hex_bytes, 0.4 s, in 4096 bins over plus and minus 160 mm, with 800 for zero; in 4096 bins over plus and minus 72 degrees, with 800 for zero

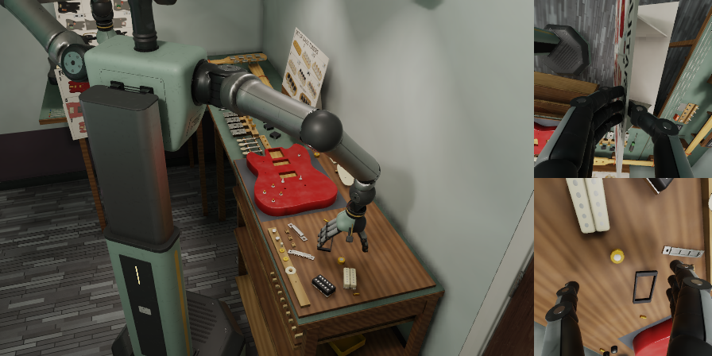R 271 1050 1096, -11 99 11, -98 -13 13, 126, tips 0 -75 145, 23 74 147, 0 74 147, -23 74 147. L -600 720 1747, -3 100 7, -44 -8 90, 0, tips 0 9 144, 23 -7 146, 0 -6 146, -23 -6 146. Base. Camera 1122, 1 59 81, 100 -2 0

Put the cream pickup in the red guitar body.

BFA7426EE87F87D7ED000800800800800800800800800800800800800800800800800800800FFF800800800800800800800800800800800800800800800
